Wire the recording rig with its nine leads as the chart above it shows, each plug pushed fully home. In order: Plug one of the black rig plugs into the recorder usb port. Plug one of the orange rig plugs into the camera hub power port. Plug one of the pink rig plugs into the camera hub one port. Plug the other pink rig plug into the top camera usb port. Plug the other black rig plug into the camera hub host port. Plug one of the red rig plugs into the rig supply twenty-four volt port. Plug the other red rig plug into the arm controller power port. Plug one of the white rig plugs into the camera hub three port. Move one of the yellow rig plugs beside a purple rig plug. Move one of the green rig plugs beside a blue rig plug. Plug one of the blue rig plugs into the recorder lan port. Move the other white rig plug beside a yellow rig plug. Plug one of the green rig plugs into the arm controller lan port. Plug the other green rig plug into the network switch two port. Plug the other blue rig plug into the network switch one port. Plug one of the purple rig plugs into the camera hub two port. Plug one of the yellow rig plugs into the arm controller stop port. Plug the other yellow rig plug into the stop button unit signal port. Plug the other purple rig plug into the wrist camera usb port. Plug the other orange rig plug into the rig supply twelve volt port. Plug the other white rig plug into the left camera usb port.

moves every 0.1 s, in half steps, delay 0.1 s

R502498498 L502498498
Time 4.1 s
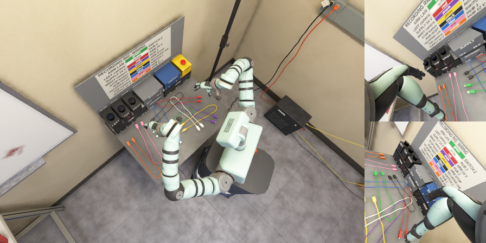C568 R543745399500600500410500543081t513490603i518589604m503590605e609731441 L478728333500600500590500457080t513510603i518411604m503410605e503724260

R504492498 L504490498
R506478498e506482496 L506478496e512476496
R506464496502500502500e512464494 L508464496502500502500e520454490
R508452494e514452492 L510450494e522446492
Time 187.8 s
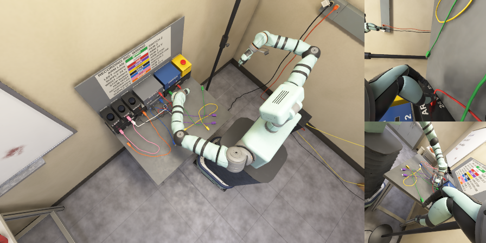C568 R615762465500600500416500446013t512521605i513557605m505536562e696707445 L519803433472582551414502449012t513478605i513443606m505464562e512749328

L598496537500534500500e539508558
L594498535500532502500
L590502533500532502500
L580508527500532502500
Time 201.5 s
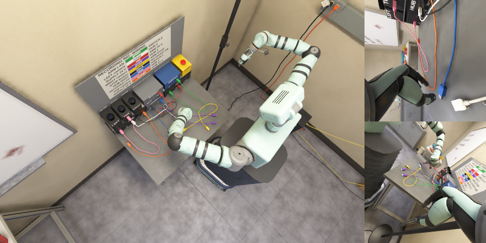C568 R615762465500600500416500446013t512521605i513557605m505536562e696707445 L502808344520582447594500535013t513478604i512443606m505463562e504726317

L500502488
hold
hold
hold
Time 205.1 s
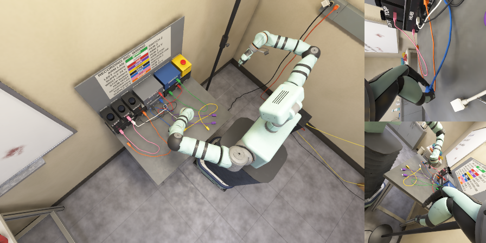C568 R615762465500600500416500446013t512521605i513557605m505536562e696707445 L502806347509582444599500516006t513475604i513450605m505463555e504727317

L510454538500560500500t501487496i502513495m500500498e498490490
L516464538500560500500t501486496i502514495e498500490
L518472538500562500500t502484495i503515494e498512488
L520478540500562500500t502483494i503516493
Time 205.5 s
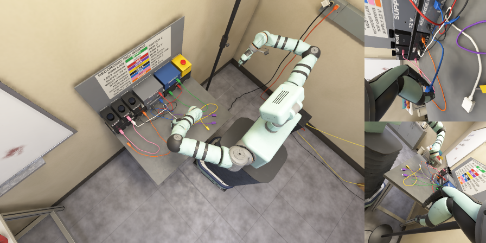C568 R615762465500600500416499446013t512521605i513557605m505536562e696707445 L504797357482582446595500469005t513475604i513450605m505463553e504724315

L520482540500562500500
L522482538500560500500
L522482538500560500500
L520482538500562500500
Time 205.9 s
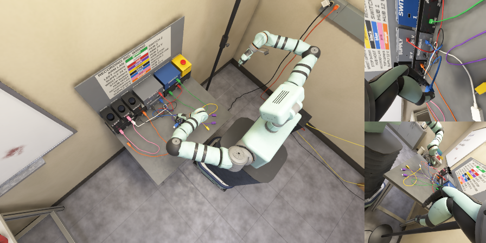C568 R615762465500600500416499446013t512521605i513557605m505536562e696707445 L508792368457582462566500425005t513474604i514450605m505463553e503727310

L520482538502562500500
L520482538502562498500
L518482540500562498500
L515482546500562498500e498482476
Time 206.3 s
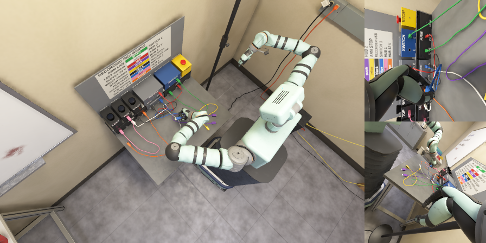C568 R615762465500600500416499446013t512521605i513557605m505536562e696707445 L511789376445582482531500405005t513474604i514450605m505463553e502727305

L511484552502562498500e500476484
L505484560502564498500e500478488
L503484566500564498500
L499484570500562498500
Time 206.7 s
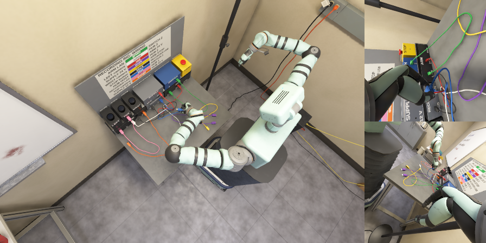C568 R615762465500600500416500446013t512521605i513557605m505536562e696707445 L513785390443582509484499401005t513474604i514450605m505463553e502723302

L497486572502562498500
L495490572502558496500
L489492568502550496500e523436572
L485498560502536496500e537418590
